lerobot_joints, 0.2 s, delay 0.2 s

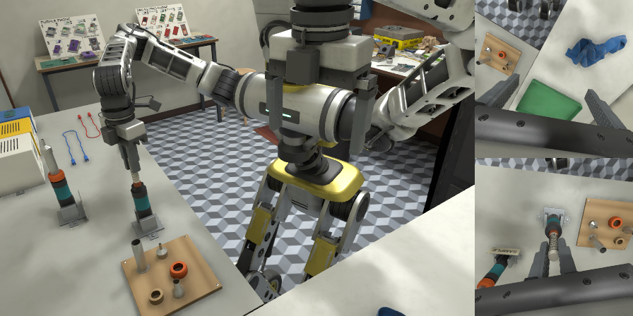R joints 135 48 -123 109 -62 84 -129, 403 -218 194, 0 0 -100, 0 100 0, 16. L joints -24 143 56 80 -43 111 -144, 380 244 408, 0 0 -100, 0 100 0, 110. Torso joints 325. Base. Camera 745 444 614, -63 -59 -51, -66 75 -5
{"right_j1.pos": 135.0, "right_j2.pos": 47.6, "right_j3.pos": -122.8, "right_j4.pos": 108.6, "right_j5.pos": -61.7, "right_j6.pos": 84.3, "right_j7.pos": -129.1, "right_grip.pos": 14, "left_j1.pos": -23.7, "left_j2.pos": 142.7, "left_j3.pos": 56.3, "left_j4.pos": 80.5, "left_j5.pos": -43.4, "left_j6.pos": 110.9, "left_j7.pos": -143.7, "left_grip.pos": 100, "t1.pos": 325.4, "forward.pos": 0.0, "left.pos": 0.0, "turn_left.pos": 0.0}

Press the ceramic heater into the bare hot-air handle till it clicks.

{"right_j1.pos": 134.2, "right_j2.pos": 47.8, "right_j3.pos": -123.1, "right_j4.pos": 109.3, "right_j5.pos": -62.6, "right_j6.pos": 83.3, "right_j7.pos": -128.7, "right_grip.pos": 0, "left_j1.pos": -23.7, "left_j2.pos": 142.8, "left_j3.pos": 56.4, "left_j4.pos": 80.4, "left_j5.pos": -43.4, "left_j6.pos": 110.9, "left_j7.pos": -143.7, "left_grip.pos": 100, "t1.pos": 325.4, "forward.pos": 0.0, "left.pos": 0.0, "turn_left.pos": 0.0}
